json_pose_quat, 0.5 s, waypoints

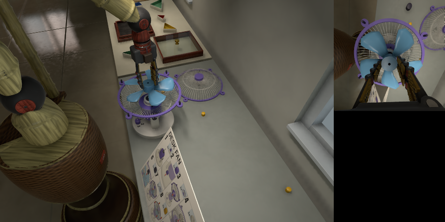R 391 255 1048, 0 0 -100, 83 56 0, 49. Base. Camera 569 -473 1684, -9 66 -75, 100 9 -5
{"arm": {"position": [0.391, 0.255, 1.048], "rotation": [0.000, -0.470, -0.883, 0.001], "gripper": 0.049}, "base": [0.000, 0.000, 0.000]}

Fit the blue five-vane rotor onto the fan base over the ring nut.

{"arm": {"position": [0.390, 0.255, 1.040], "gripper": 0.036}}
